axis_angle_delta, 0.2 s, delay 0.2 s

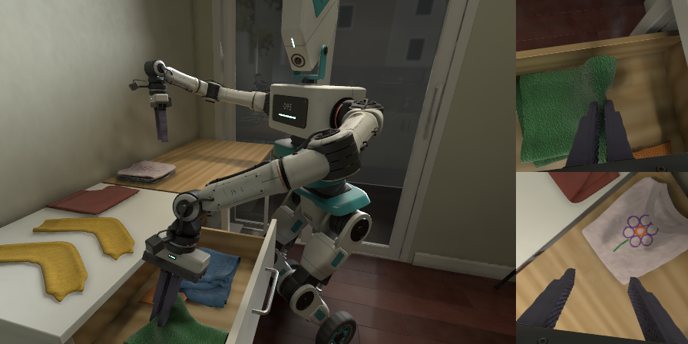R 516 -324 932, 1 10 -99, 2 -99 -10, 75. L 647 279 673, 35 7 -94, 68 -70 20, 9. Base. Camera 671 737 1163, -46 -82 -34, -88 48 3

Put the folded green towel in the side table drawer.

right position: 0.0 0.0 -0.1
left position: 1.2 -1.1 -2.1; rotation: -0.62 -0.73 -0.28 6.2; gripper: 0.6
base: 0.0 0.0 0.0
